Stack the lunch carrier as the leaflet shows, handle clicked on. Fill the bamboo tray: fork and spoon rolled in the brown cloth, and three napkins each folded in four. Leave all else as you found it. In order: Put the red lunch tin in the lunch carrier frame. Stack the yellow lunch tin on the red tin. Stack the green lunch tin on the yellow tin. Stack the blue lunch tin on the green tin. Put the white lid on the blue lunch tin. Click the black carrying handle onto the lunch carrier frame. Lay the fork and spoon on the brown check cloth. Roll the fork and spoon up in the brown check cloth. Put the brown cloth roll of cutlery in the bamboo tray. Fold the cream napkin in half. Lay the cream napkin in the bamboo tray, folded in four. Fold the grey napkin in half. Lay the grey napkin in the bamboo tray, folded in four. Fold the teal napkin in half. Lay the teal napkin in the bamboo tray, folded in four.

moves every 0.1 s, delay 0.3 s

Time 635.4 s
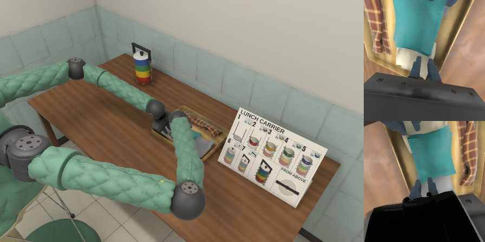C543 R497775514511594531564469570018e495696373 L476778534522594526436534430018e353705580

R506488472497502502500 L493482498496500504500
R507491468497503501506 L491483498496500504507
R508493467498503501500 L487486499497500503500
R507493468498503501506 L485488501498500501513
R508492468498503501500 L482490502498500501500
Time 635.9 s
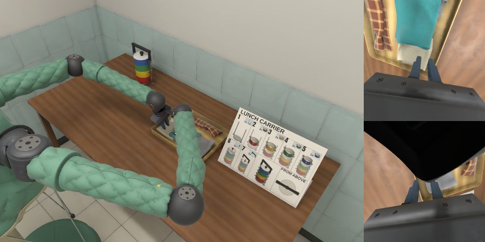C543 R500764502505597522568481571034e491692363 L473768533514597518434523428018e352701582

R508492469498503500506 L481492501498500501520
R508493467498503500500 L481492502498500502500
R508493467498502501506 L481492501499500502507
R508493468498503501500 L481492501499500501500
R508493468498503501505 L481493501498499501506e492498506
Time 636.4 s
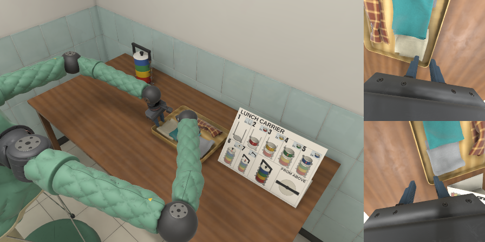C543 R504760485505598519572484568046e485690348 L464763533512598514434518427038e346700587

R507493468498503501500 L480493502e492498506
R507493468498503500506 L481492502499500502507
R508493469497502500500 L481491502498500502500
R509492468497503501506 L481491502498500501507
R508492468498503501500e489501484 L481493502499500501500e496503502
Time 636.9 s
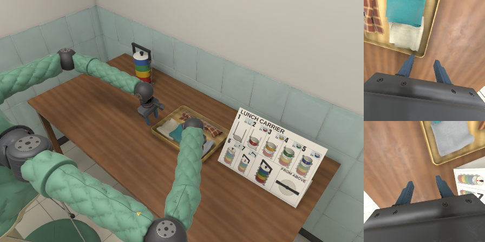C543 R509758467504599515576487564063e477688335 L454759534509599511434515427057e339698592

R507493468498503501506 L480492502499500502506e492499505
R508493468498503501500 L481492501498500501500
R508493468498503500506 L481492501498500501507
R508492467498503500500 L480492502498499502500
R507492468498503501506 L481492501499500502506
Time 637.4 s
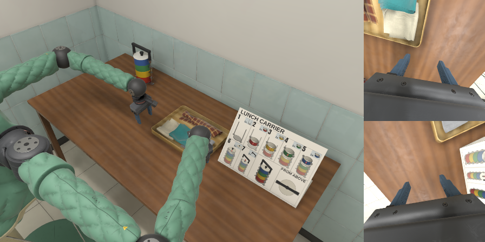C543 R514754449503599511579491560075e469687324 L444755536507599509433511426071e331697597

R508493467498503501500 L481493502499500501500
R508493468498503500505 L481492501498500501507
R508493468498503500500e490500490 L480492502498500502500
R507492469498503501506e491503491 L480492502499500502506
R507493469498502501500 L481492501499500501500
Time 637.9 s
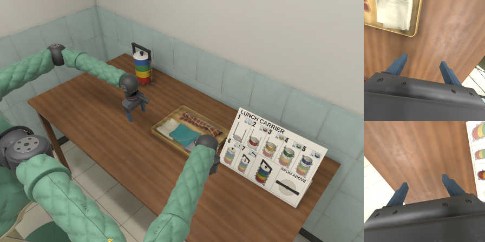C543 R519751431502600507583494556092e459685314 L434752536504600506434507426090e324696601

R508493468498503501506 L481492501498500501507
R507493468498503501500 L481493502498499502500
R508492468498503500504 L481493502498499502504
R507493472498502500500 L483493502
R505494478498502500500 L486494501
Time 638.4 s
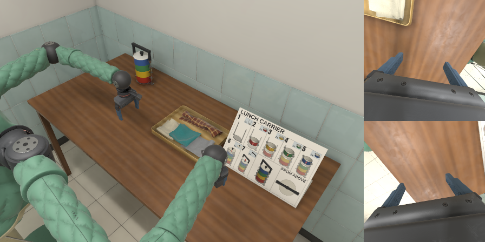C543 R524748414501600504586498552104e451685307 L424748537502600503433503425104e316695604

R504495483 L489495501499500501500
R502496487499501500500 L492496500
R500497493
L498498500
R499498499
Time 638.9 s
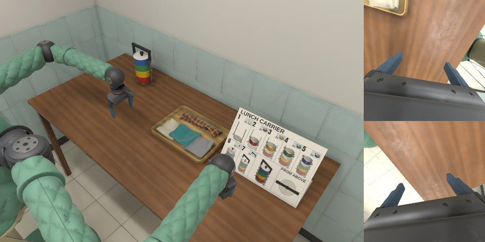C543 R528746402500600501587499549108e447683303 L417746538500600501434501425108e311695606

L498499500
hold
hold
hold
hold
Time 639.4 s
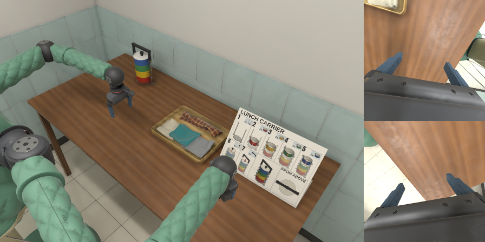C543 R528746400500600501588500548108e446683303 L417746538499600501434500425108e310695606

hold
hold
hold
hold
hold
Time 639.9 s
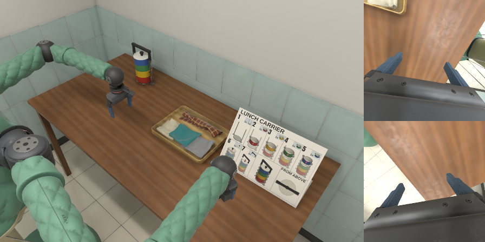C543 R528746400500600501588500548108e446683303 L417746538499600501434500425108e310695606

done
